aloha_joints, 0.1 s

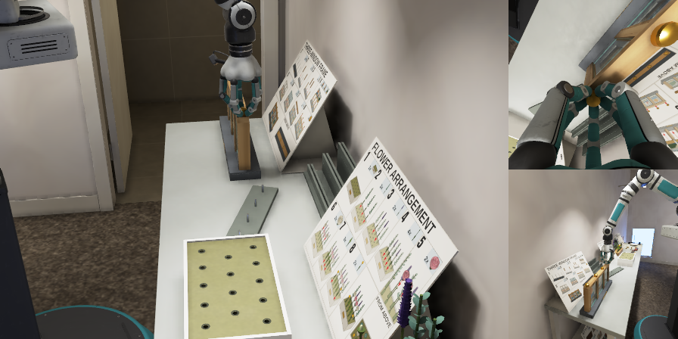R joints 9 49 103 0 27 23, 572 -77 198, 0 0 -100, 85 -53 0, 19, tips 0 -17 146, 17 -5 146, 11 14 146, -9 14 146, -16 -5 146. Torso joints 882. Base. Camera -77 -1439 784, 40 80 -45, 89 -46 -2
[0.152, 0.857, 1.803, 0.003, 0.476, 0.403, 0.12, 0.000, -0.017, 0.146, 0.017, -0.005, 0.146, 0.011, 0.014, 0.146, -0.009, 0.014, 0.146, -0.016, -0.005, 0.146, 0.882, 0.000, 0.000, 0.000]

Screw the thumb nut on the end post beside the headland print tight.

[0.152, 0.855, 1.804, 0.000, 0.478, 0.703, 0.02, 0.000, -0.004, 0.139, -0.002, 0.001, 0.134, -0.002, -0.003, 0.134, 0.001, -0.004, 0.133, 0.003, 0.001, 0.134, 0.882, 0.000, 0.000, 0.000]
